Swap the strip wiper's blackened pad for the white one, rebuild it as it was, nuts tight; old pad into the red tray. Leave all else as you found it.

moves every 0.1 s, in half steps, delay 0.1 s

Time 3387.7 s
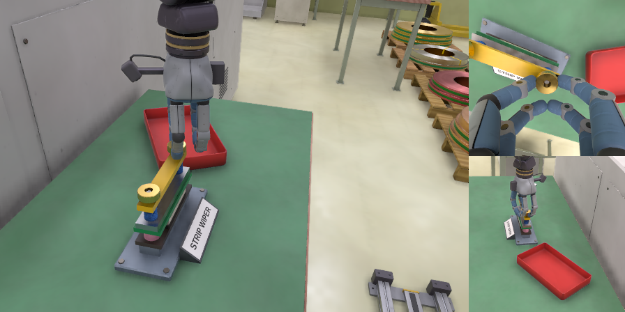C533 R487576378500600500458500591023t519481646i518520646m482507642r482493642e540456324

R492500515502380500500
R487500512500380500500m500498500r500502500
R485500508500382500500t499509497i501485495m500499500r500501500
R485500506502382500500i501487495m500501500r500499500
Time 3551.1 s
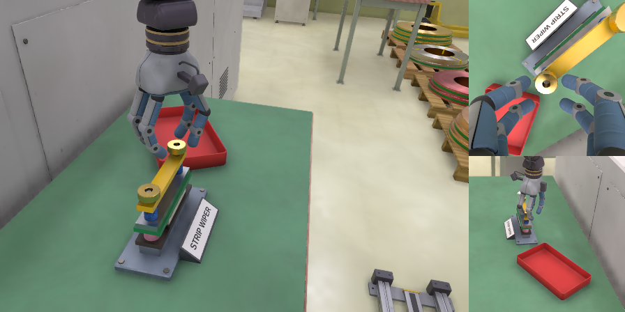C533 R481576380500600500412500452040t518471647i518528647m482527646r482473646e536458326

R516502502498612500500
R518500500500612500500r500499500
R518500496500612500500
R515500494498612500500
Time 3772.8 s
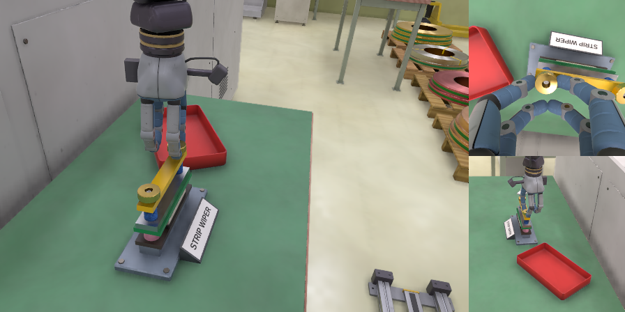C533 R479576375500600500520500402024t519479647i518519646m482507642r482494642e535457323

R505500487500420500500i501488496m500501500r500499500
R505500493500446500500t499510497i501488496r500499500
R504500498500474500500t500509497i501489496m500501500r500499500
Ri501490497m500501501r500499501
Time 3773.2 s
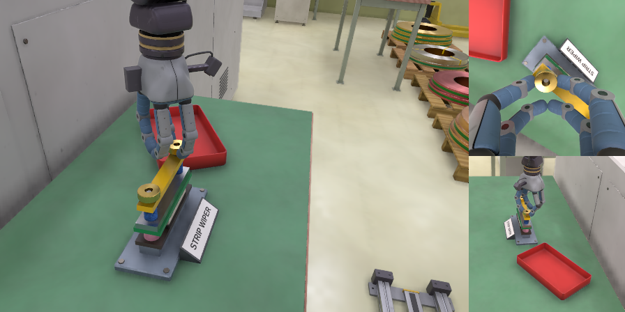C533 R480576373500600500558500418024t519479647i518520646m482508642r482493642e536457322

Ri501490497
Ri501489496
R500500500500504500500t500504499i501494499
R500500502500508500500t499500500i500499500m500499499r500501499
R498500504500520500500t500499500i500501500m500500499r500500499
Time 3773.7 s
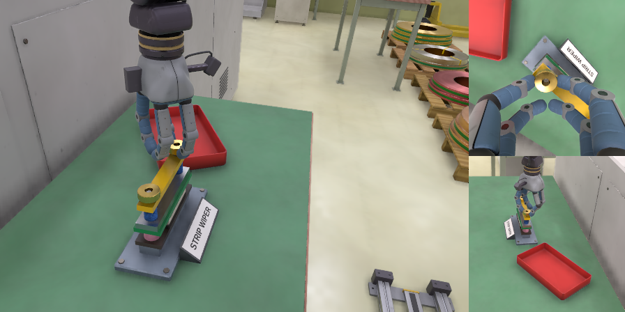C533 R479576373500600500556500417025t519479647i518520647m482509643r482492643e536457322

R498500504500534500500r500499500
R497500508500558500500t500499499i500501499m500502500r500498500
R497500512500588500500t500499500i500501500r500497501
R498500516498608500500t500496500i500505500m500506501r500494501
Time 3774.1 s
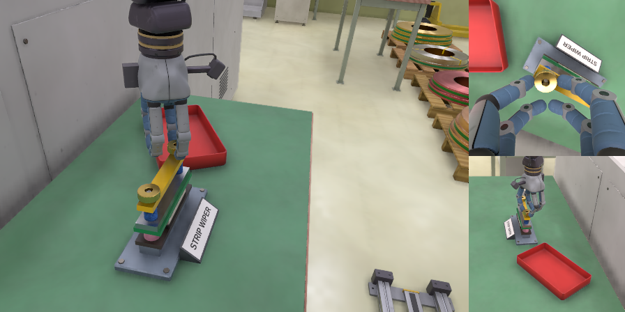C533 R479576375500600500529500404029t519477647i518522646m482509643r482491643e536457323

R500500518498614500500t500493500i500507500m500514502r500485502
R504500518500616500500t500494500i500506500m500515503r500485503
R508502515500616500500t500498500i500503500m500512503r500487502
R512500513500616500500m500507502
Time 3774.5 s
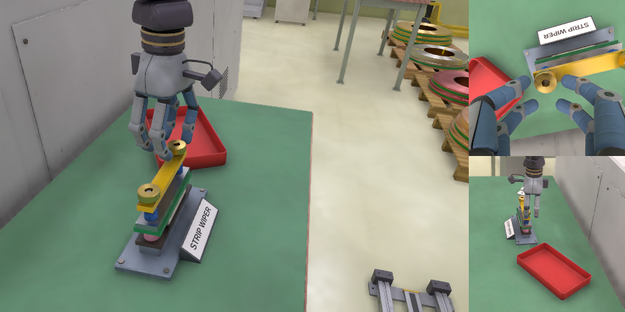C533 R480576378500600500442500418041t519471647i518528646m482524646r482476646e535458325

R514500513498616500500m500504501r500496501
R515500508498616500500
R517502506498616500500
R518500500498616498500
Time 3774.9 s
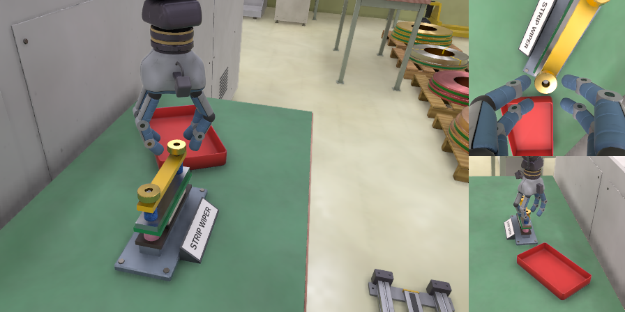C533 R483576380500600500401500486040t519471647i518528646m482527646r482472647e537458326

R518500498498616498500
R515500494500616500500
R515500492500616500500
R515500488500616500500
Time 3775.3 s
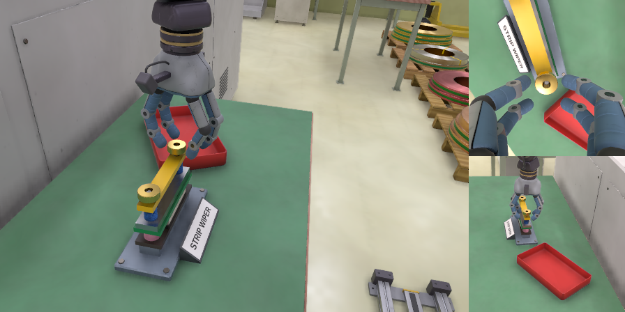C533 R486576379500600500422500562040t519471647i518528646m482527646r482472647e539457325

R511500487498616500500
R506500483498616500500
R504500483498616500500
R500500484500616498500
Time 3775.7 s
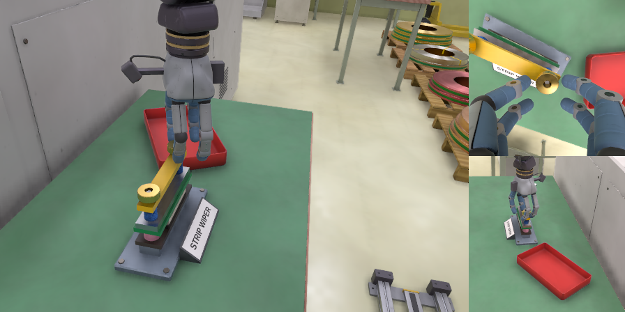C533 R488576376499600500491500600040t519471647i518528646m482527646r482472647e540455323

R498500482500616498500
R494500483498616500500
R490500485498616500500
R486502487498616500500
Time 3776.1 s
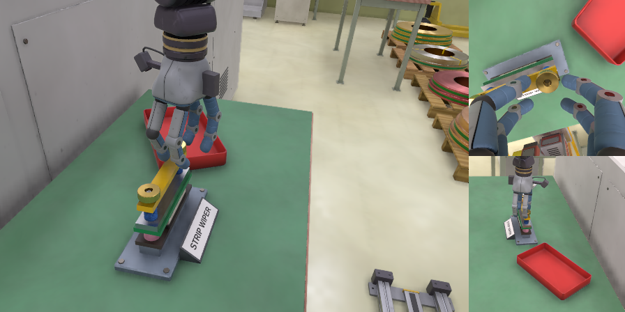C533 R487576373500600500566500575040t519471647i518528646m482527646r482472647e540455321

R485502490500616500500
R485500494500616500500
R482500498500616500500
R482500500498616500500
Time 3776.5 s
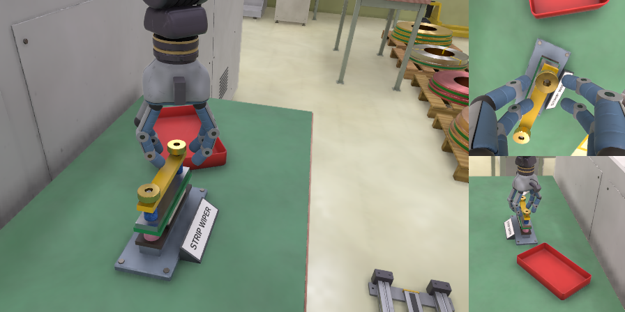C533 R483576371500600500600500503040t519471647i518528646m482527646r482472647e538455321

R482500504498616500500
R487500506498592498500
R492500503500548498500
R500500500500514500500
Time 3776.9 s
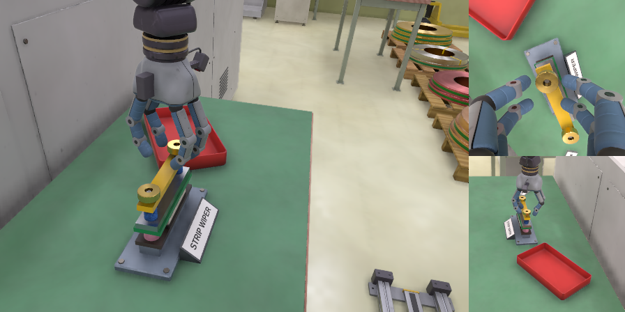C533 R481576372500600500584500445040t519471647i518528646m482527646r482472647e536456322

hold
hold
Rt500504500i500497500m500497500r500504500
Rt500506500i500493500m500495500r500505500
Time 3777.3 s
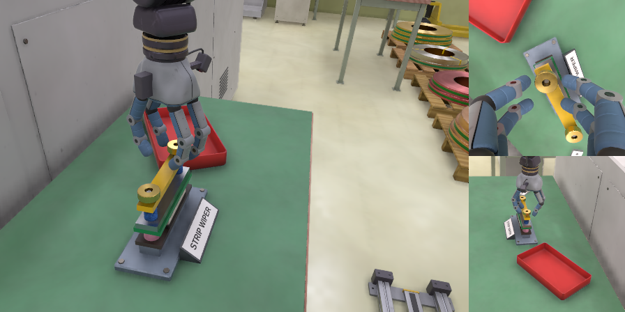C533 R481576372500600500583500445040t519472647i518528646m482527646r482472647e537456322

Ri500495500r500505500
Rt500506500i500495500m500495500r500505500
Rt500505500i500495500m500495500r500505500
Rt500501500r500505500
